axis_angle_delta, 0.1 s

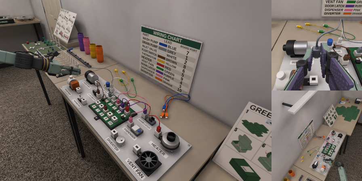R 780 27 1024, 88 -6 -47, -6 -100 2, 15. Base. Camera 484 -794 1450, 57 60 -57, 74 -67 3

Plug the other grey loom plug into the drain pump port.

position: 0.1 0.0 -0.1; rotation: 0.24 0.96 0.14 0.2; gripper: 0.0
base: -2.0 0.8 0.1
